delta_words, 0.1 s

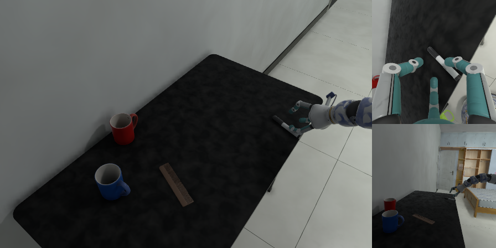R 423 762 755, -44 70 56, 44 71 -55, 51, tips 0 -34 147, 29 16 146, -29 17 146. Camera 833, 1 72 69, 100 -1 0

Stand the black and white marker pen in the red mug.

R right 18 down 14 near 19 cw 1 open 1t500500500i500501501m500500500
